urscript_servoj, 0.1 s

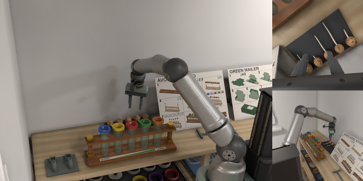R joints 41 39 -42 86 31 66 30, 263 -526 145, 5 1 -100, 87 -49 4, 44. Torso joints 459. Base. Camera 765 865 985, -30 -84 -45, -95 33 3
servoj([0.7091, 0.6792, -0.7337, 1.5067, 0.5383, 1.1530, 0.5263])
rq_move(153)
set_torso([0.459])
set_base([0.000, 0.000, 0.0000])

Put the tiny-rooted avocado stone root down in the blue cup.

servoj([0.7927, 0.7343, -0.6857, 1.4441, 0.5231, 1.1467, 0.3546])
